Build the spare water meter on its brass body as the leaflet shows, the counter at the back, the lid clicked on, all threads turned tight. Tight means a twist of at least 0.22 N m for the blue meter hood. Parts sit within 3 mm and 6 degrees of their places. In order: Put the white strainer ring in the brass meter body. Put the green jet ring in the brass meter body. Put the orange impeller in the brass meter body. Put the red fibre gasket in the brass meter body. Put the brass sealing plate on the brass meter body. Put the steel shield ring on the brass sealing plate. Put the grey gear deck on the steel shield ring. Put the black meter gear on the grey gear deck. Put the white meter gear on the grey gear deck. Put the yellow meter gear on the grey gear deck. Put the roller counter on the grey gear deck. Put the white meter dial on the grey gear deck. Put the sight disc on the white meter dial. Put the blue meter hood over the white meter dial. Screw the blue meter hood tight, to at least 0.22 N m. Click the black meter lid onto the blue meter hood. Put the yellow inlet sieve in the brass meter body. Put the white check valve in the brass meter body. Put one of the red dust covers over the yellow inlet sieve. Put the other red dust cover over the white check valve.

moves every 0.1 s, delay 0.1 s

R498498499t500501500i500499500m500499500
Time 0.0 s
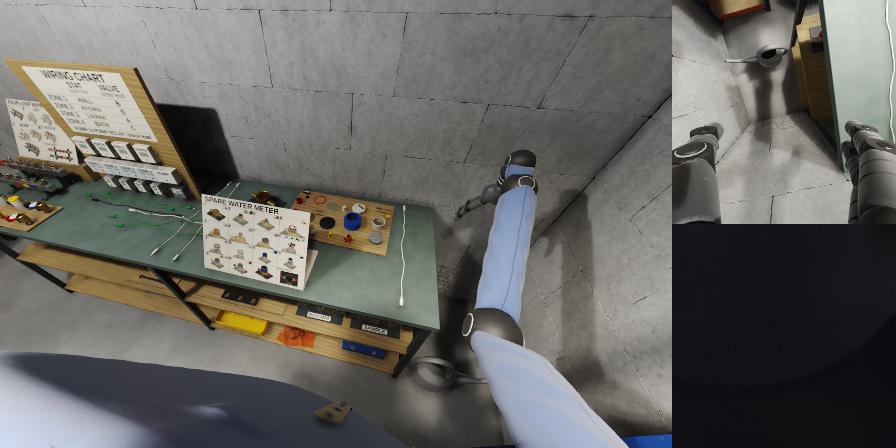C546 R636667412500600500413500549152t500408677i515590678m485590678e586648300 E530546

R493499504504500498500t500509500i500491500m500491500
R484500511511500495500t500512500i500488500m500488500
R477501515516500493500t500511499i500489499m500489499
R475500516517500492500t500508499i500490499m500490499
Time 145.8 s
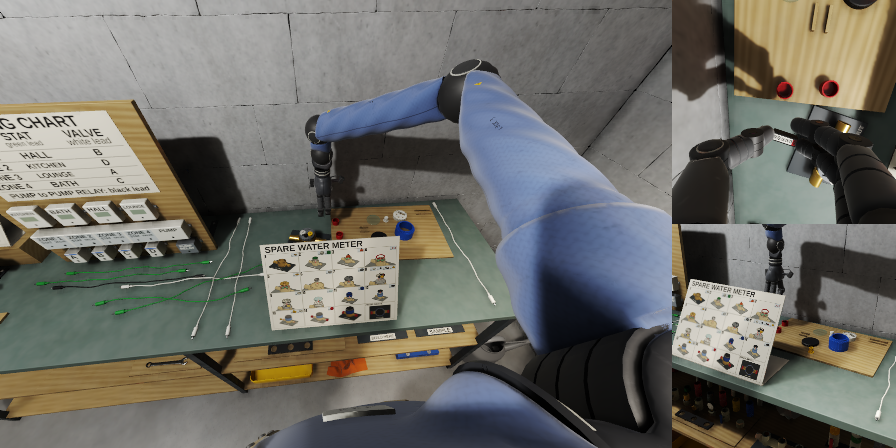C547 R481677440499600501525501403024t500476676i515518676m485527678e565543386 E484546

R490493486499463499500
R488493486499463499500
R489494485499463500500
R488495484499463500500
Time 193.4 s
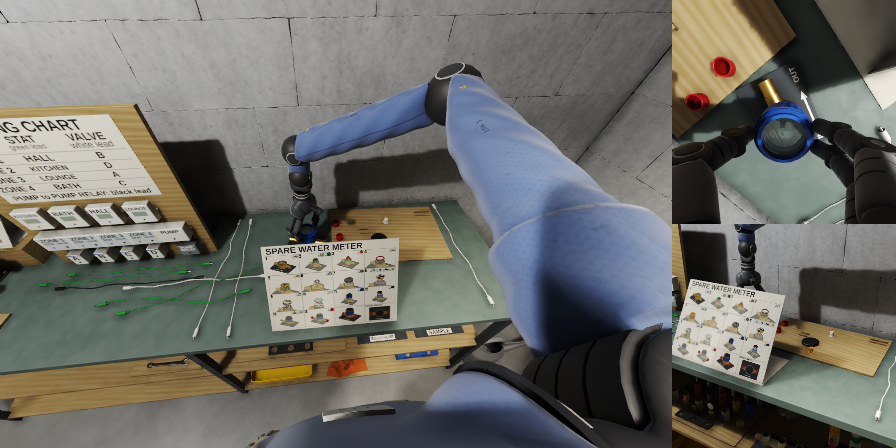C547 R466683414500600500439500421072t500451676i515545678m485546678e559547387 E484546

R500500499500525500500
R500500498500537500500
R499500498500546499500e502517501
R499500498500550499500
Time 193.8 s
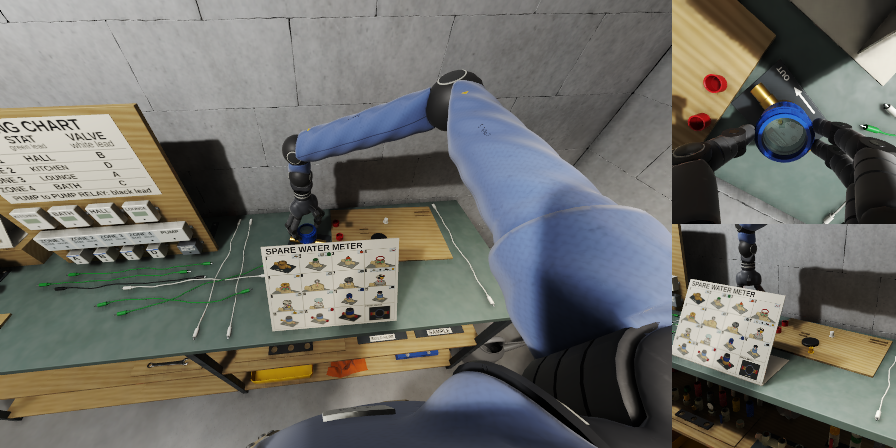C547 R466683414499600500412499452072t500452676i515546678m485547678e561552387 E484546

R499500498500550500500
R500500499500550500500e505517499
R500500499500550500500
R500500499500551500500
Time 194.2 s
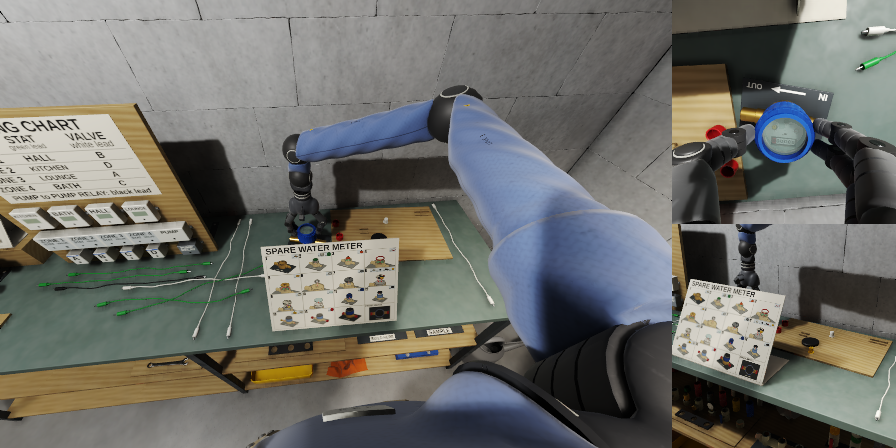C547 R466684414499600500403500523072t500452677i515546678m485547678e563560387 E484546

R500500499500550499500e501519499
R500500499500550499500
R500500499500550500500e502515499
R500500499500545500500e499504500
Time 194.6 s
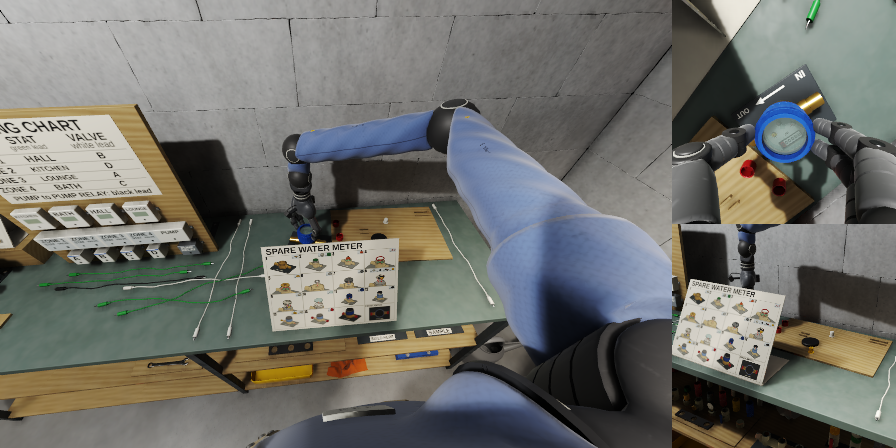C547 R466683414500600500444500583072t500452677i515546678m485547678e565566387 E484546

R501500499500537500500e497494501
R501500499500525500500
R501500499500512500500
hold
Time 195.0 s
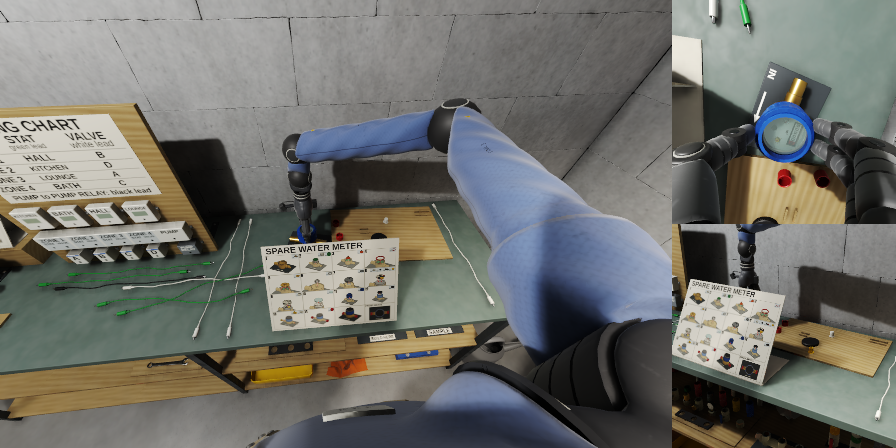C547 R466683414499600501488499599072t500452677i515546678m485547678e565564387 E484546

hold
R501500499499499499500t500509499i500493499m500493499
Rt500503500i500498500m500498500
Rt500499500i500501500m500501500
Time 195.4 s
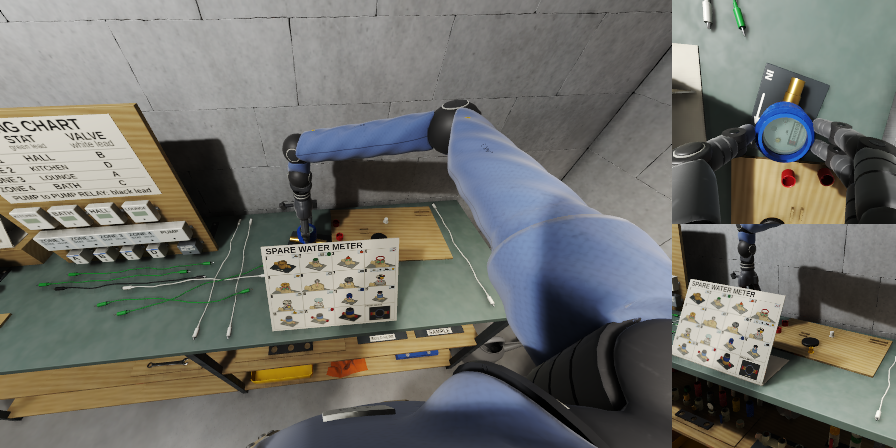C547 R465683414500600500489500599072t500452677i515546678m485547678e564564387 E484546

Rt500498500i500502500m500502500
Rt500497500i500503500m500503500
Rt500496500i500504500m500504500
Rt500496500i500505500m500504500
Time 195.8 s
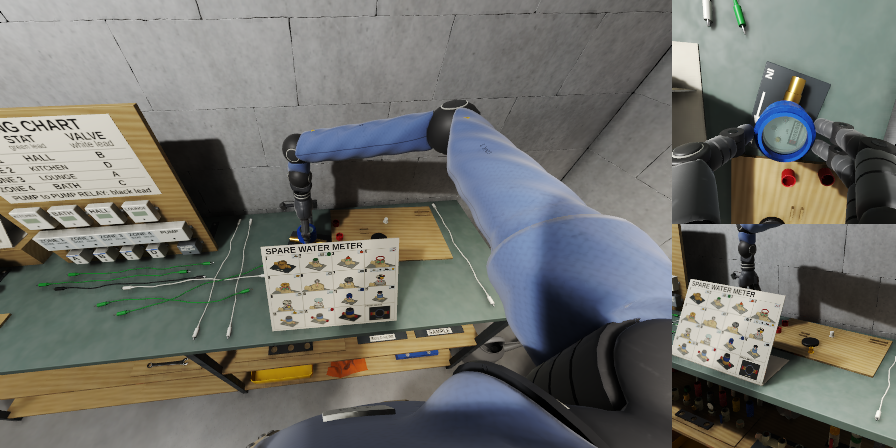C547 R466683414500600500489500599078t500449677i515549678m485549678e564564387 E484546

hold
Ri500502500
hold
R499499499500498500500
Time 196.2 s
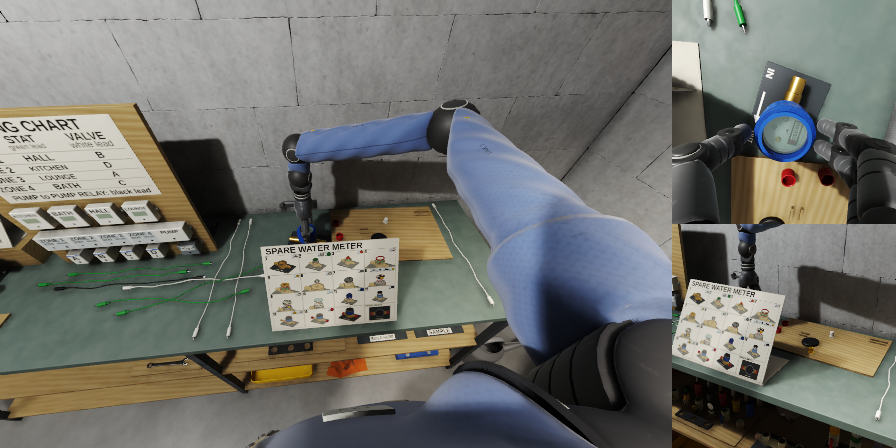C547 R466683414500600500488500599085t500446677i515553678m485552678e564564387 E484546

R499499499500488500500
R500498498501475500500
R500498498501463500500e497489501
R500499498500454500500
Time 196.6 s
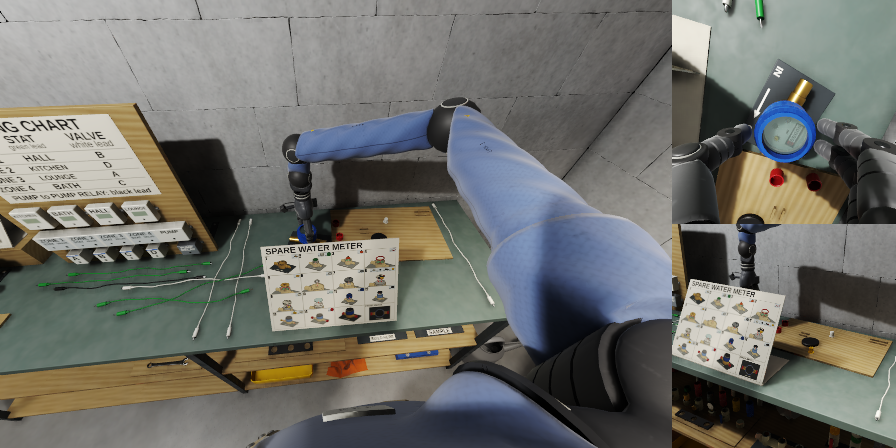C547 R466684414500600500456500590085t500446677i515553678m485552678e564561387 E484546

R499498499500451500500e492485502
R499499499500450500500
R499498500501450500500
R500499499500450500500e493485501
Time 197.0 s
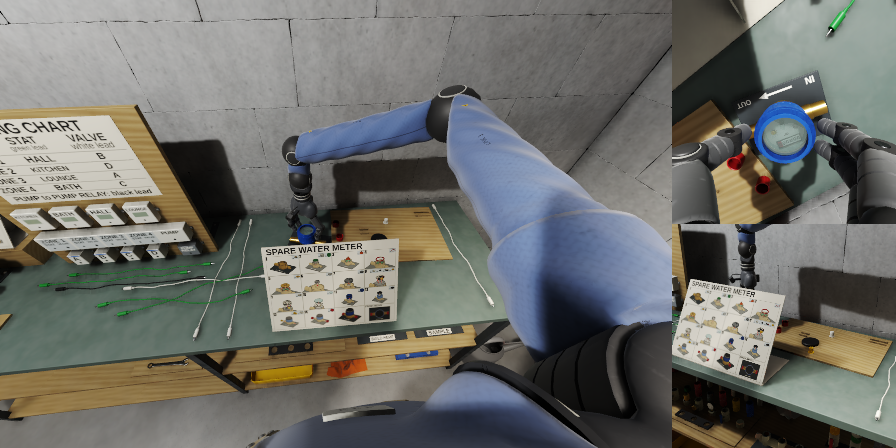C547 R466684414500600500407500537085t500446677i515553678m485552678e562556387 E484546

R500498499500450500500
R500497499501450500500
R499498498501450500500e491484500
R499499499500451499500
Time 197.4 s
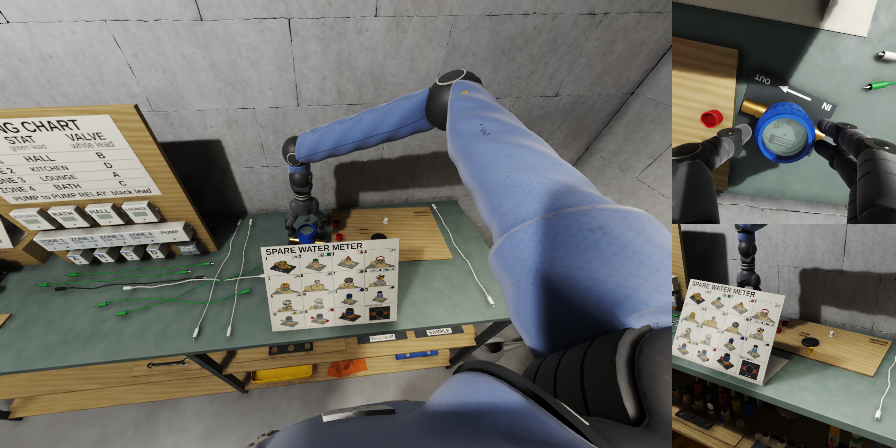C547 R466684414499600500407500464085t500446677i515553678m485553678e559547387 E484546

R499499499500451499500
R500499499500449500500e490483499
R500498498500448500500
R499497499501448500500
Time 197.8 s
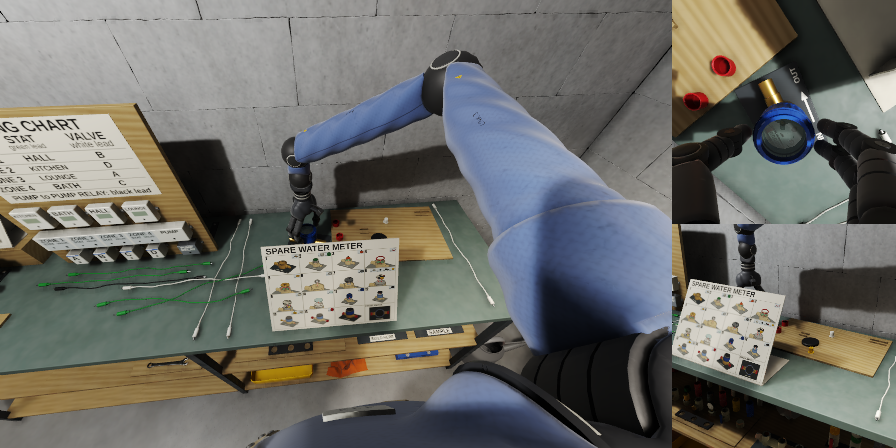C547 R466683414500600500457500410085t500446677i515553678m485553678e554538387 E484546

R499498499501448500500e486481498
R499499499500448500500
R498498499500448500500
R500499499501448500500e483483497
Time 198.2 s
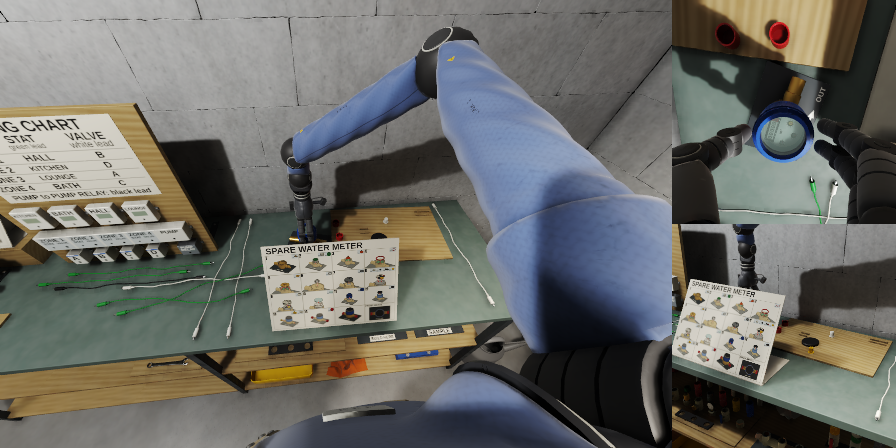C547 R466683414500600500532500405085t500446677i515553678m485553678e548530386 E484546

R499498498501447500500
R499498498500447500500
R499499498500448500500e479483495
R500499499501448500500
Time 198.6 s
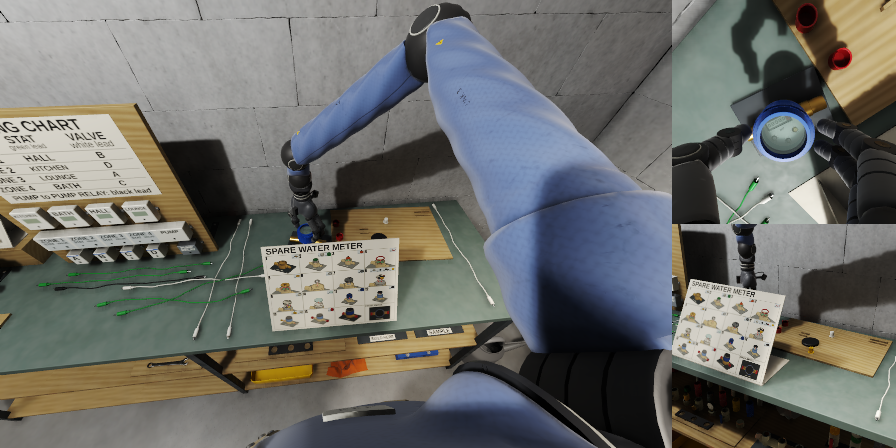C547 R466684414500600500590500455085t500446677i515553678m485553678e540521384 E484546

R499498499501446500500
R499498499500447500500
R499498498500450500500e489496498
R500498498500452500500e498504501
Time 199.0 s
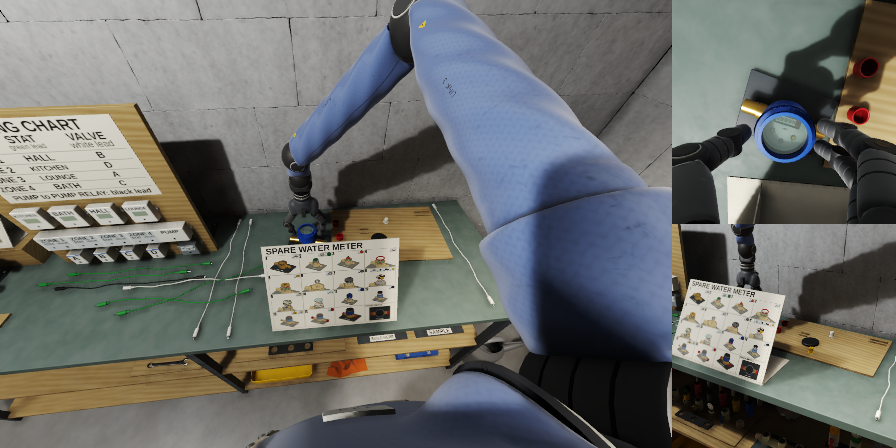C547 R466684414500600500595500531085t500446677i515553678m485553678e533515381 E484546

R500499499500452500500e500504501
R500499499501453500500e500505501
R499498499501459500500e508511504
R499498498500467500500t500503500i500497500m500496500e516519507
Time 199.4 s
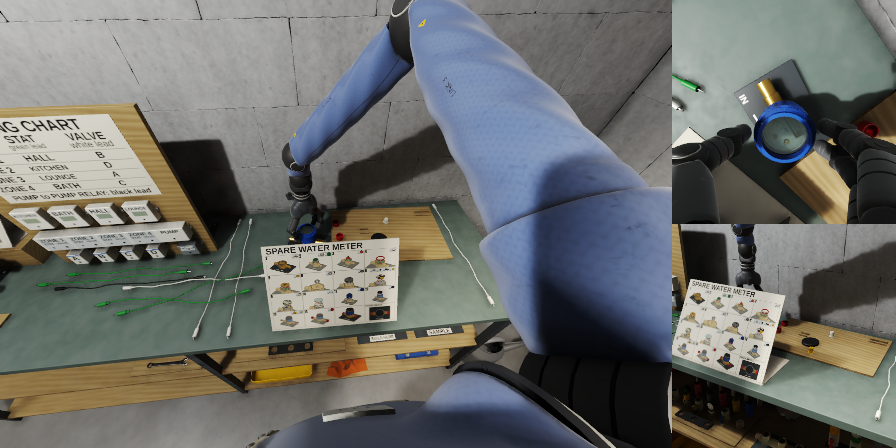C547 R466683414500600500555500584085t500446677i515553678m485553678e535516382 E484546

R500499499500481500500t500512500i500488500m500488500
R500500499500493500500t500512500i500488500m500488500e505510503
Rt500506500i500495500m500495500
Rt500502500i500499500m500498500
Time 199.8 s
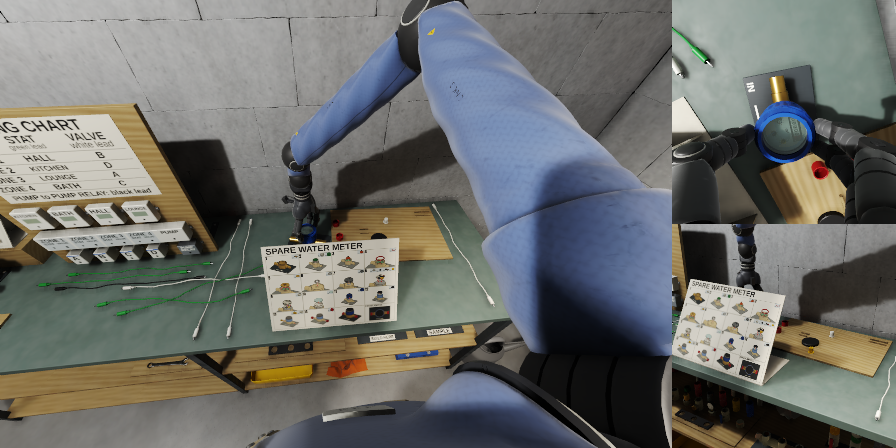C547 R466684414500600500539500592073t500452677i515547678m485547678e538519383 E484546

Rt500506499i500496499m500495499
R499498498500502500500t500510498i500492499m500492499
R499498499500512500500e509513504
R499498499500524500500t500511499i500490499m500489499
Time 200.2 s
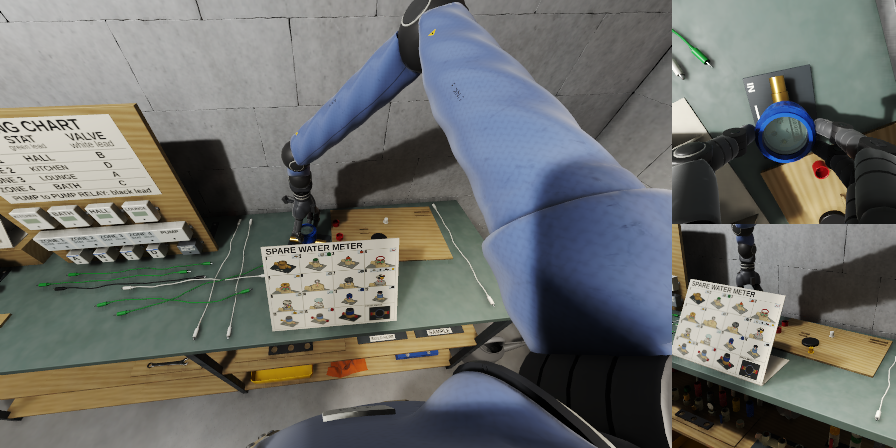C547 R466684414500600500546500589072t500453676i515547678m485547678e540521383 E484546

R500498499500538500500
R500498499500548500500i500490499
R500498499500552500500t500511498
R499498499500552500500
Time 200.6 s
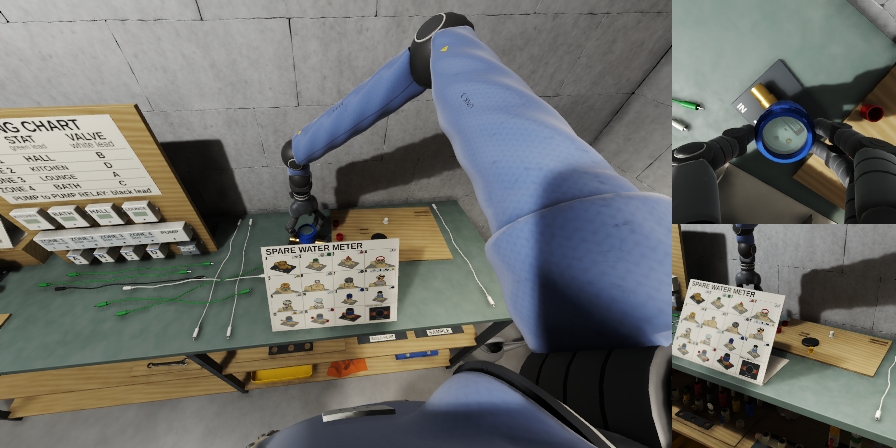C547 R466684414500600500586500552072t500452677i515546678m485546678e545527385 E484546

R499498499500553500500
R500498499500553500500e511523503
R500498499500553500500
R500498499500551500500
